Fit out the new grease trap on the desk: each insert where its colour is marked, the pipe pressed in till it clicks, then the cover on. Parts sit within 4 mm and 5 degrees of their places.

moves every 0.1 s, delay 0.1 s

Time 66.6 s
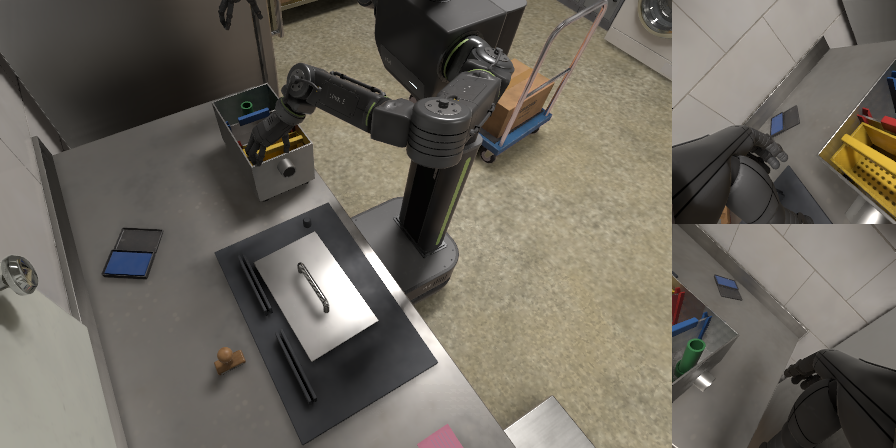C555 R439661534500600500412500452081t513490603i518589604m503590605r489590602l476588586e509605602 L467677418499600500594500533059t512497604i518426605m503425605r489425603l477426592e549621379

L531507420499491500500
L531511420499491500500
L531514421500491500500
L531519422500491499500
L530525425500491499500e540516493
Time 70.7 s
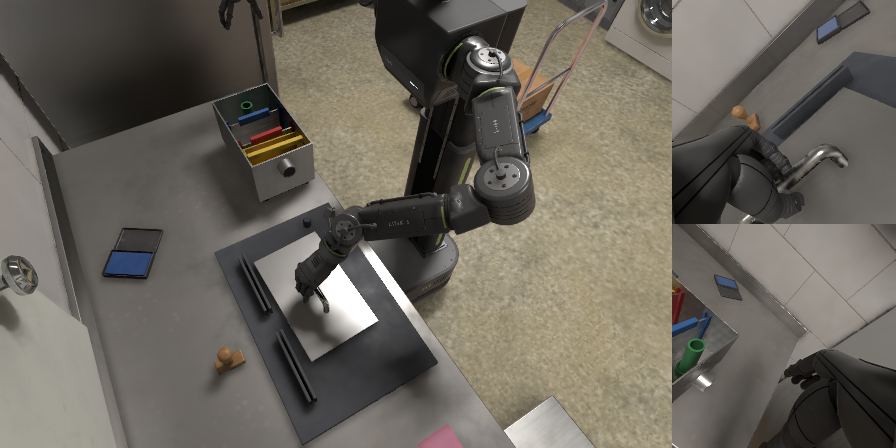C555 R439660534500600500412500452081t513490603i518589604m503590605r489590602l476588586e508605602 L487719363500600500585500552011t513475605i518450605m503452606r489451602l477425591e576644369

Lt500496500i500504500m500506500r500505500
Lt499496500i500505500r500501500
Lt499495500i500505500m500501499
Lt500499499i500502500m500502499r500502499l500501500
Lt501491497i500504498m500504498r500503499
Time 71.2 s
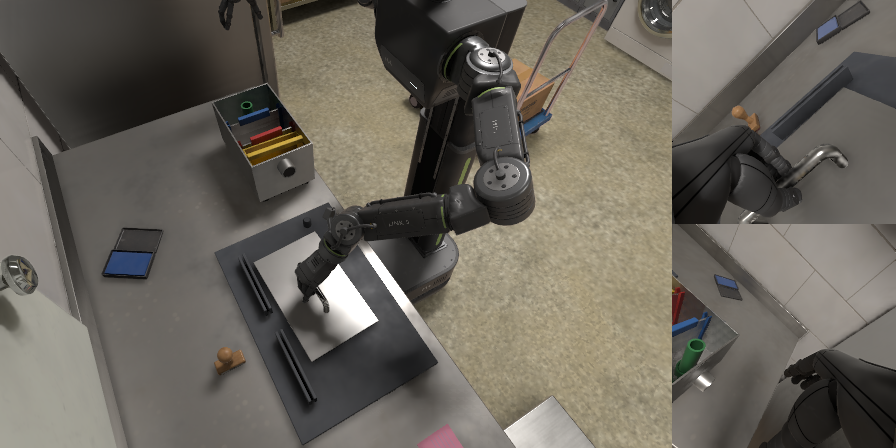C555 R439660534500600500412500452081t513490603i518589604m503590605r489590602l476588586e509605602 L487719363500600500585500552004t512471605i518454606m503456606r489452603l477425591e576644369

Lt502483493i499509495m500507497r501504498l500502501
Lt503478491i499511495m501507497r501504498l500502501
Li499509496m501506497
Lt502481492i499509496l501500500
Li499510495
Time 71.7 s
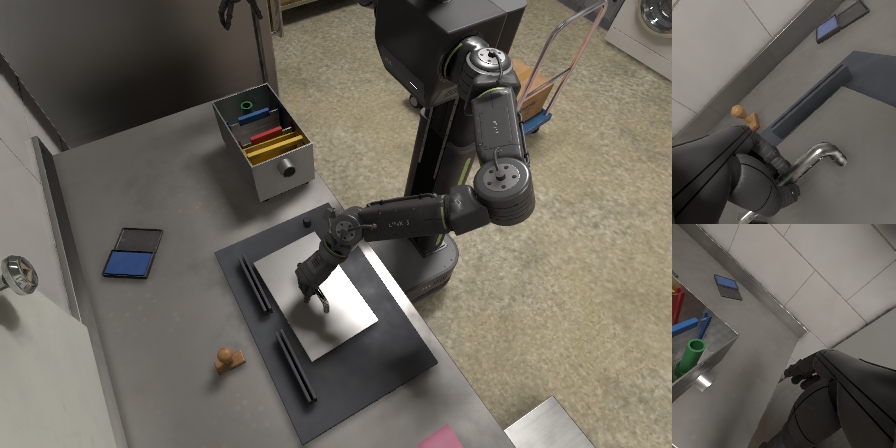C555 R439660534500600500412500452081t513490603i518589604m503590605r489590602l476588586e509605602 L488720363500600500585500552000t513468603i517456605m504459605r490454602l476427592e576644369

L501495501
Ll500499500
hold
hold
L500496501
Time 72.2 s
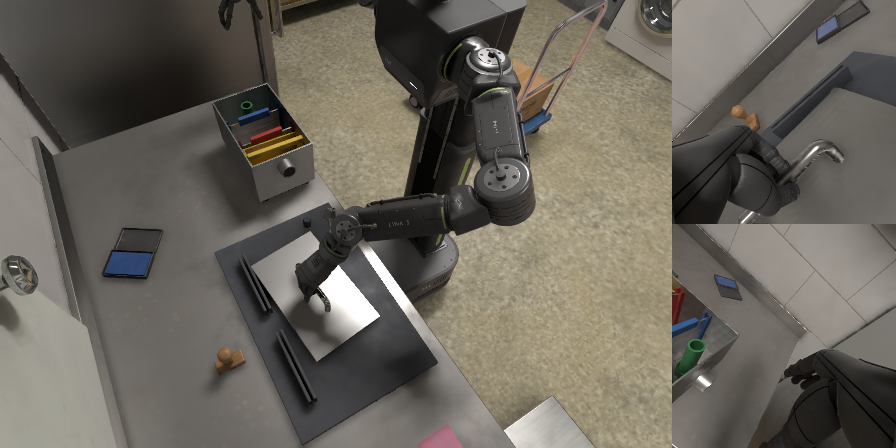C555 R439660534500600500412500452081t513490603i518589604m503590605r489590602l476588586e509605602 L488720363500600500585500552000t513467603i517455604m504459605r490454602l477426592e576644369

hold
hold
L501485501
L501472501
L501452501
L501436502t501484493i500511496m500506497
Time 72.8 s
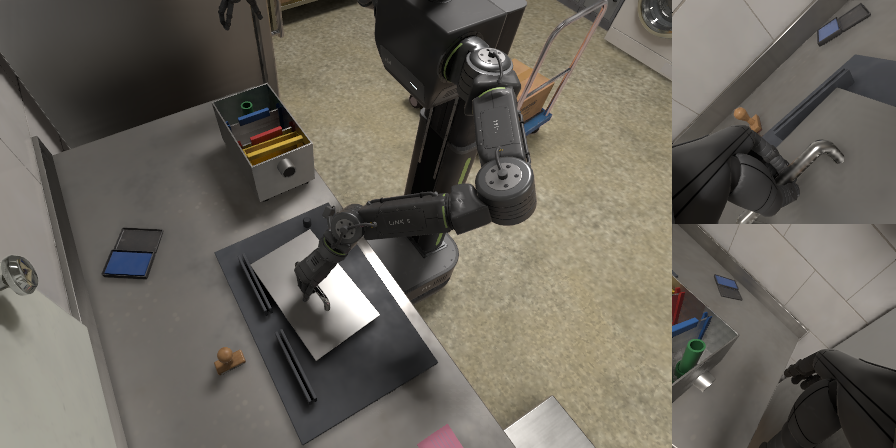C555 R439660534500600500412500452081t513490603i518589604m503590605r489590602l476588586e509605602 L487715363500600500585500552000t513467603i517455604m504459605r490454602l477426592e578642369

L499425509e508474501
L496421519e502472502
L490429536500501500500e490474503
L484439551500502500500e479476504
L479454565500503499500e467477506
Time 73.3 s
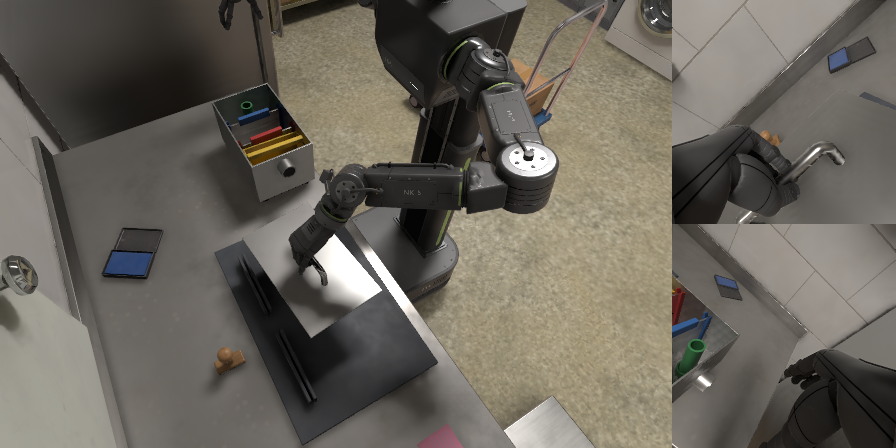C555 R439660534500600500412500452081t513490603i518589604m503590605r489590602l476588586e509605602 L484684372499600500586501552000t514467603i518455605m503459605r490455602l477426592e579632370

L476465572500503499500e458476509
L476475577500503499500e451480512
L475481578500503500500e446480517
L476486579500503500500e444478522
L475490579500503501500e442472530
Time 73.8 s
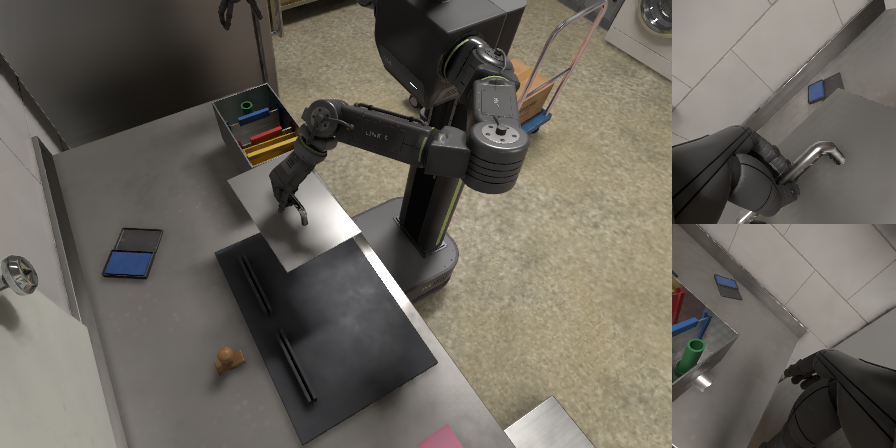C555 R439661534500600500412500452081t513490603i518589604m503590605r489590602l476588586e509605602 L473674403500600500588500548000t514467603i518455605m503459605r490455602l477426592e559623375

L475493580500503501500e442466539
L475495580501503500500i498512494e442469545
L476496579501504500500e445469553
L476497578e448476556
L476497578500503501500e451484559
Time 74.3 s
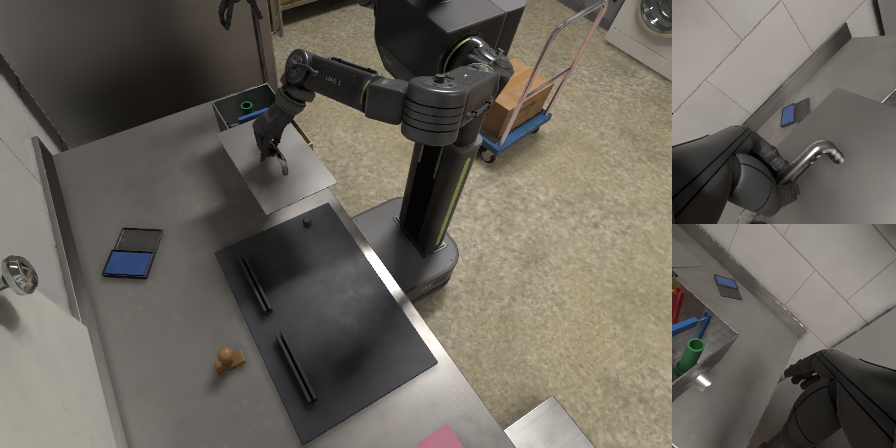C555 R439661534500600500412500452081t513490603i518589604m503590605r489590602l476588586e509605602 L462673436501600500590499544000t513467603i516456604m503459605r490455602l477426592e535610394

L476497577500503501500e453495559
L477499573500503501500e458502557
L480503566500503500500e465507553
L485508550
L491510533501502501500e481516526
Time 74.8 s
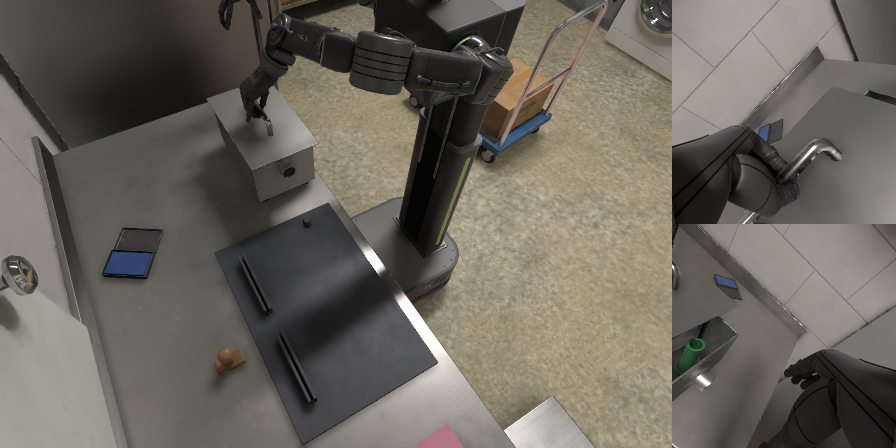C555 R439661534500600500412500452081t513490603i518589604m503590605r489590602l476588586e509605602 L452675466501600499591500540000t513467603i516456604m503460605r490455602l477426592e518610417

L496508516
hold
L501499500
hold
Lt500484494r500501500
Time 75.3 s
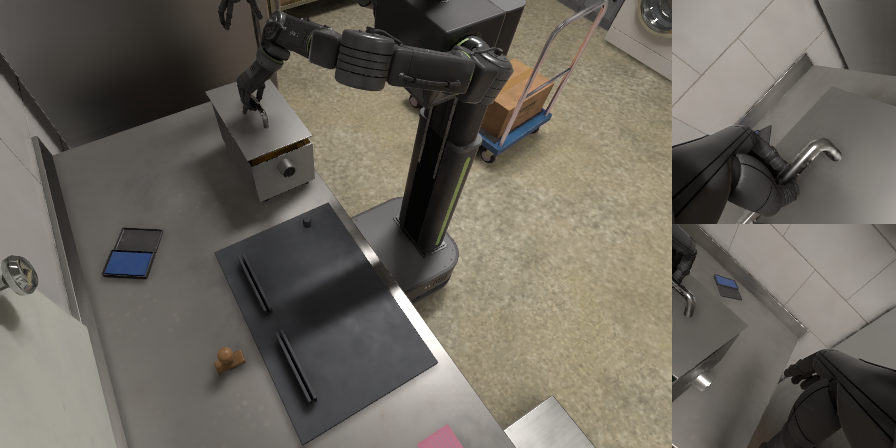C555 R439661534500600500412500452081t513490603i518589604m503590605r489590602l476588586e509605602 L451678470500600500592500539000t513467603i516456604m503460605r490455602l477426592e516613419

hold
hold
hold
L503498498t500484493r500503499
L504499498
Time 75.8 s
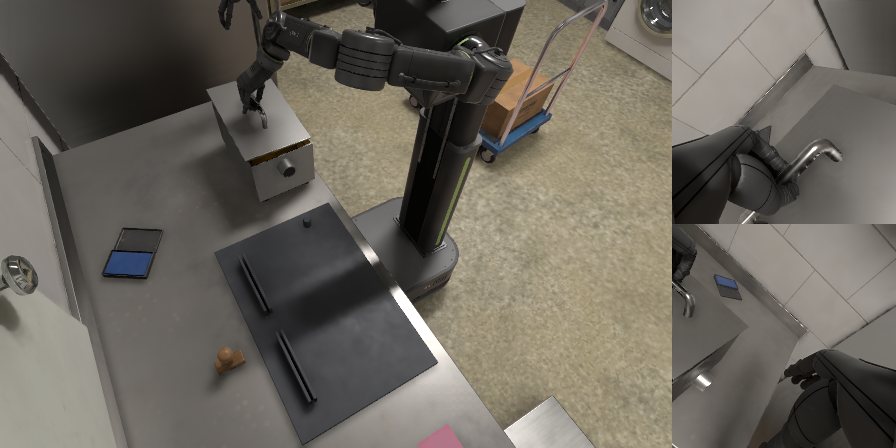C555 R439661534500600500412500452081t513490603i518589604m503590605r489590602l476588586e509605602 L451678470500600500592500539000t513467604i516456604m502459605r490454602l477426592e516613419

hold
hold
hold
L503501500499499499500
L503505500498499498500e495511501
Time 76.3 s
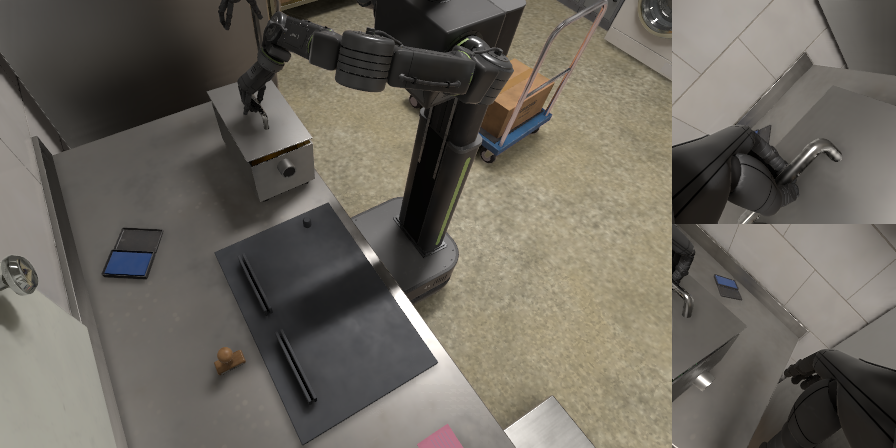C555 R439661534500600500412500452081t513490603i518589604m503590605r489590602l476588586e509605602 L451679470500600500592500540000t513467603i516456604m502459605r489455602l476426592e516614419

L504508501e494515500
L503508501e494516499
L503507500500500499500
L502506500
L502505499
